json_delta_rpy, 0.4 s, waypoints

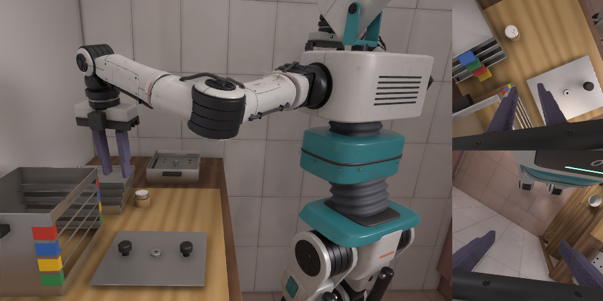R 290 -93 392, 0 0 -100, 0 100 0, 128. L 182 641 190, 12 -9 -99, -64 -76 0, 40. Base. Camera -525 716 460, 84 -44 -30, -46 -89 4

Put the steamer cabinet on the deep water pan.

{"right": {"position": {"x": 0.3, "y": 0.0, "z": -0.5}}, "left": {"position": {"x": -52.1, "y": 83.7, "z": 39.4}, "rotation": {"roll": -1.0, "pitch": -1.0, "yaw": 16.2}}}
